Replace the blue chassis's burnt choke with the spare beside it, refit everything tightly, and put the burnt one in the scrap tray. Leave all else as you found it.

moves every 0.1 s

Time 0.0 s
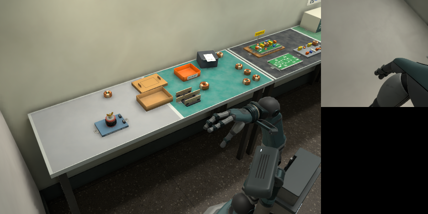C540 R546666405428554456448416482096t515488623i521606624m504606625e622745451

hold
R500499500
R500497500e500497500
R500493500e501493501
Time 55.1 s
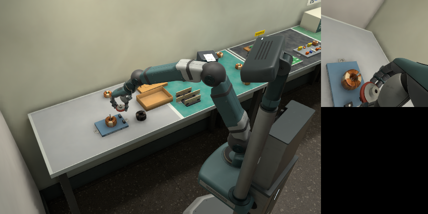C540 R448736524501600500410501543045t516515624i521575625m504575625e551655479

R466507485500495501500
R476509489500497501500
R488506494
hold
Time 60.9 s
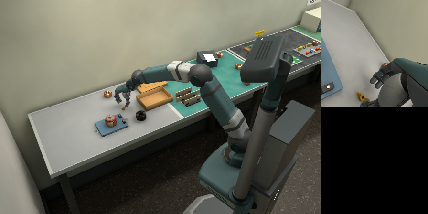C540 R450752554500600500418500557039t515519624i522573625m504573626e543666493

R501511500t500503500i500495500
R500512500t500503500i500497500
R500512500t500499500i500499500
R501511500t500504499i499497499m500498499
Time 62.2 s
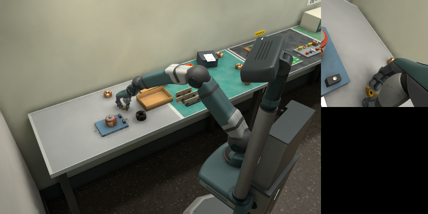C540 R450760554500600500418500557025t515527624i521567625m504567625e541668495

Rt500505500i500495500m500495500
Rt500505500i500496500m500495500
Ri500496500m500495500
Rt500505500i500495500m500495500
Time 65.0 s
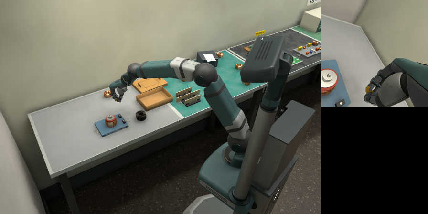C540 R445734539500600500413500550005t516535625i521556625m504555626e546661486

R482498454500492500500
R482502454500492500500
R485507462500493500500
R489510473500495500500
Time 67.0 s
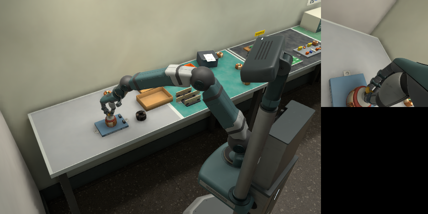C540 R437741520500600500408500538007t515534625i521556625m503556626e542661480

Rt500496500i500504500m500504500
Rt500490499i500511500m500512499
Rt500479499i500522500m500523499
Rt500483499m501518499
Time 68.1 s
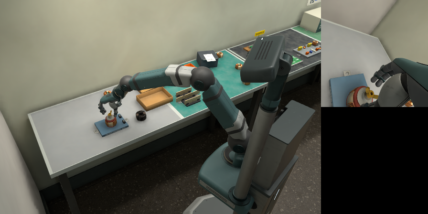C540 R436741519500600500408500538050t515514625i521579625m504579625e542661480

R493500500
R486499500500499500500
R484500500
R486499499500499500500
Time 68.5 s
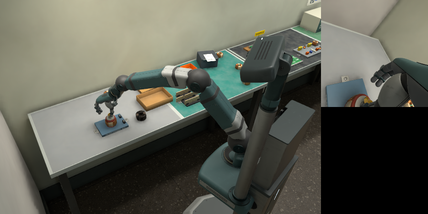C540 R431740519500600500407500537050t515514625i521579625m504579625e539664481

R487499499500499500500
R486500501500499500500
R486501508500500500500
R488500514500501500500
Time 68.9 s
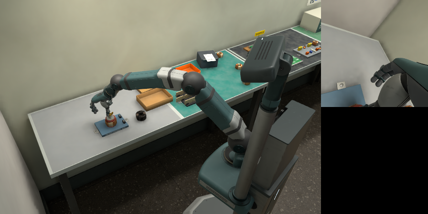C540 R425740521500600500407500537053t515511625i521579625m504579625e534668482

R496500519500503500500t502505499
R506500520500504501500
R515500514t499505499
R520500506500502500500
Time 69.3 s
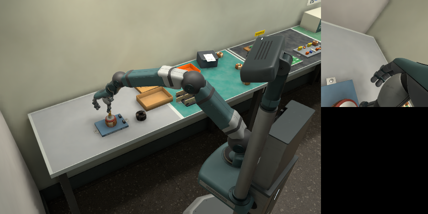C540 R429740528500600500409500541047t517517624i521579625m504579625e535669485

R520500495500500500500t498500500
R516500486
R506500480500497500500t499497501
R496500479500496499500t499496501
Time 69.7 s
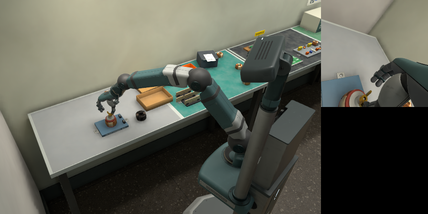C540 R433740522500600500408500539046t513518624i521579625m504579625e540663482

R488501484500497499500t500495501
R482501490500498500500t502496501
R480500501t503498500
R482500510500501500500t504500500
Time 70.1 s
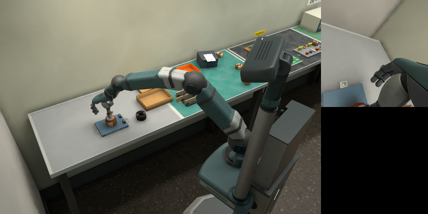C540 R426741520500600500407500536054t513510625i521579625m504579625e535667481

R490500518500502500500t504503500
R500500521500503501500t503505500
R510500519500504501500t501506500
R517500513500503500500t499505500
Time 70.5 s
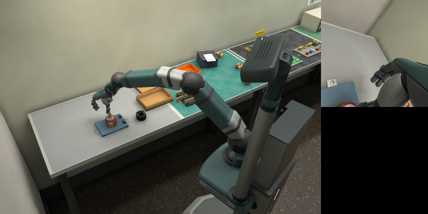C540 R427741528500600500409500541049t519515625i521579625m504579625e534669484

R520500502t498503500
R520501492t497500499
R512500484500498500500t497498499
R503500479500497500500t498497500
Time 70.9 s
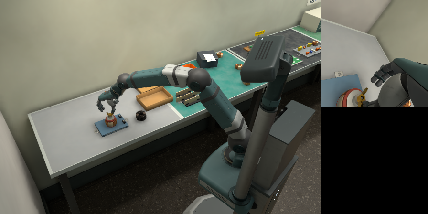C540 R433741524500600500408500540046t514518624i521579625m504579625e539664482

R493500480500496500500t499496500
R486500485500497500500t501495501
R481501494
R480501504
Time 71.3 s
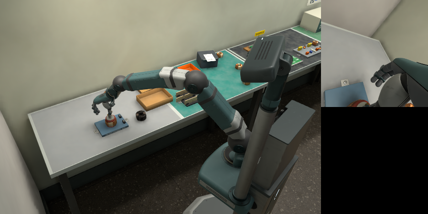C540 R427741519500600500407500536053t512511624i521579625m504579625e536666481

R485501513500501500500t504501500
R493500519500502500500t504503500
R503500521500503500500t503504500
R512500518500503501500t500505500
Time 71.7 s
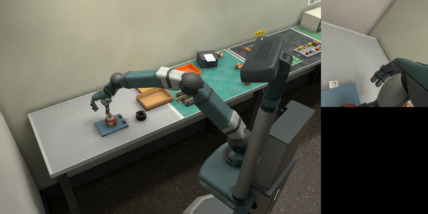C540 R426741527500600500408500540051t519513625i521579625m504579625e533670484

R519500509500503501500t498504500
R521500500500501500500t497502500
R517500489t496500500
R510500481500498500500t497499500
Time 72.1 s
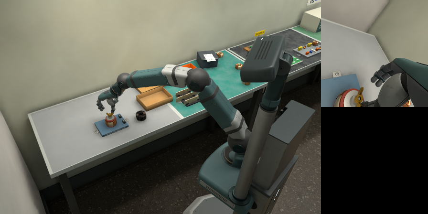C540 R433741525500600500409500541046t515518624i521579625m504579625e539665483

R499500479500496500500t498498500
R491500481500496499500t499496500
R483501488500497499500
R480501497t503497500
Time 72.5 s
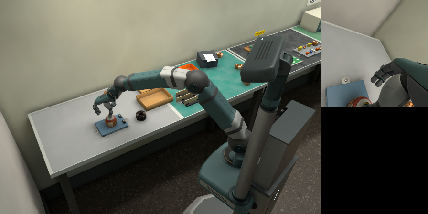C540 R429741519501600500407500536051t511513624i521579625m504579625e537665481

R481500507t504499500
R487500515500502501500t505501500
R497500520500503501500t504504500
R506500521500504500500t502505500
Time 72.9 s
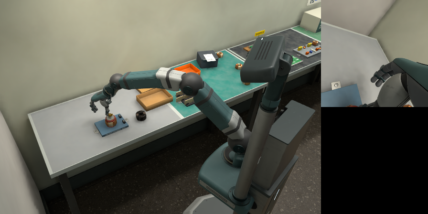C540 R425741525500600500408500539053t519511624i521579625m504579625e533670484

R514500515500503500500t499505500
R520500507500502500500t497504500
R520500496t496502500
R516500487500499500500t496500500
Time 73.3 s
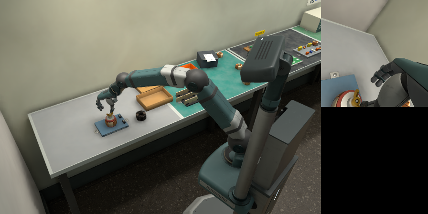C540 R433741527500600500409500541046t516518624i521579625m504579625e538666484

R507500480500497500500t498498500
R497500479500496500500t499497500
R488501483500496500500t500496500
R481501489500497500500t502495500
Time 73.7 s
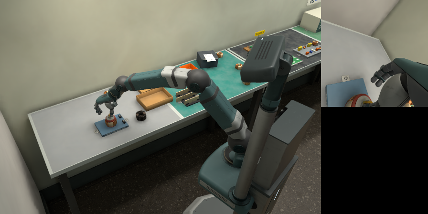C540 R430742519500600500407500536050t512514624i521579625m504579625e538664481

R480500500
R483500511500501500500t504499500
R490500518500503500500t504502500
R499500521500503501500t503504500
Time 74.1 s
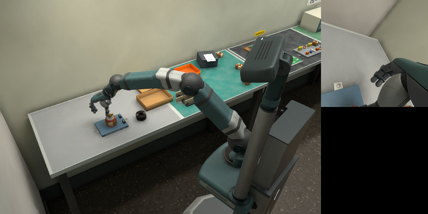C540 R425742524500600500408500538055t517510624i521579625m504579625e533670483

R510500519500503501500t500506500
R517500513500503500500
R520500503t497503500
R519501493t496501501
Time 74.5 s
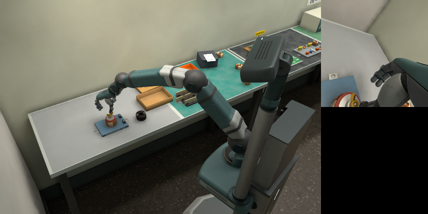C540 R432742528500600500409500541047t516517624i521579625m504579625e536667484

R513500484500498500500t497499501
R504500479500497500500
R495500482500497500500t500497500
R490500488500497500500t501496500
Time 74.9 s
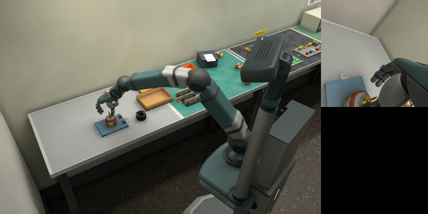C540 R432742520500600500407500538048t512516625i521579625m504579625e539663481

R488500493t503496500
R490500497
R494500499t504499500
R497500500500500500500t505501500
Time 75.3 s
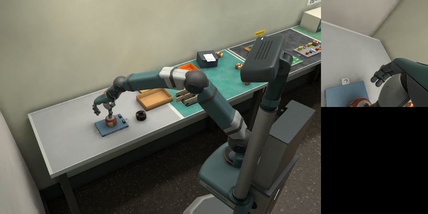C540 R429742519500600500407500536053t512511624i521579625m504579625e537666481

Rt506503500
Rt506504500
Rt506505500
Rt506505500
